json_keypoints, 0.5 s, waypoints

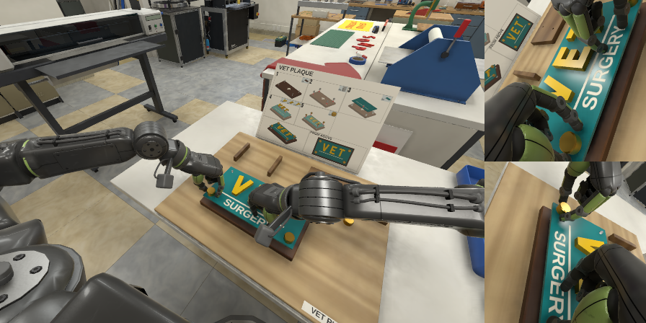R 350 92 72, 1 0 -100, 48 87 1, 19, tips 15 23 124, 15 71 126, 6 44 74, -10 40 66, -21 39 60. L 376 254 74, 0 0 -100, -65 76 0, 6, tips 1 -31 124, 31 -60 126, 7 -44 70, -10 -42 63, -22 -41 56. Base. Camera 94 33 529, 65 29 -70, 40 -92 0
{"right": {"points": [348.8, 91.6, 191.6, 340.5, 75.1, 71.4, 359.3, 109.1, 71.8], "thumb": [15.2, 23.1, 124.5], "index": [15.3, 70.5, 125.6], "middle": [6.4, 43.5, 74.5], "ring": [-9.6, 40.1, 66.4], "little": [-21.2, 38.9, 59.6]}, "left": {"points": [375.5, 253.6, 194.0, 367.5, 263.9, 74.0, 384.5, 244.0, 74.0], "thumb": [0.8, -31.0, 124.0], "index": [31.2, -60.0, 125.5], "middle": [6.9, -44.3, 69.6], "ring": [-9.6, -42.0, 62.7], "little": [-21.5, -40.5, 56.1]}, "base": [0.0, 0.0, 0.000]}

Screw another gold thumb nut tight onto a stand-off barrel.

{"right": {"points": [348.1, 90.6, 176.5, 339.1, 73.3, 56.4, 358.6, 108.3, 56.6], "thumb": [19.2, 24.1, 125.5], "index": [14.9, 75.1, 126.4], "middle": [6.3, 43.6, 74.6], "ring": [-9.6, 40.1, 66.6], "little": [-21.0, 38.9, 59.7]}, "left": {"points": [376.1, 254.0, 193.6, 367.3, 264.9, 73.6, 385.4, 243.7, 73.6], "thumb": [18.0, -32.1, 123.2], "index": [16.2, -59.6, 124.6], "middle": [6.9, -44.3, 68.9], "ring": [-9.7, -42.0, 62.8], "little": [-20.8, -40.6, 55.3]}, "base": [0.0, 0.1, 0.000]}
